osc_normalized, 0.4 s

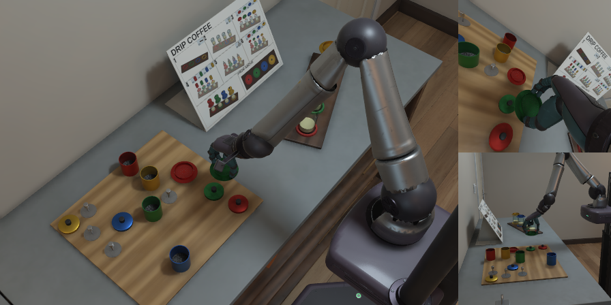R 531 79 981, 0 0 -100, 99 -16 0, 54, tips 15 12 125, 24 80 126, 6 80 126, -10 42 56, -22 41 51. Base. Camera -35 720 2180, 39 -46 -80, -76 -65 0

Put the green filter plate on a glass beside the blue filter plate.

[-0.020, -0.603, 0.054, 0.005, -0.003, -0.386, 0.18, 0.000, 0.000, 0.000, 0.000, 0.000, 0.000, 0.000, 0.000, 0.000, 0.000, 0.000, 0.000, 0.000, 0.000, 0.000, 0.000, 0.000, 0.000]
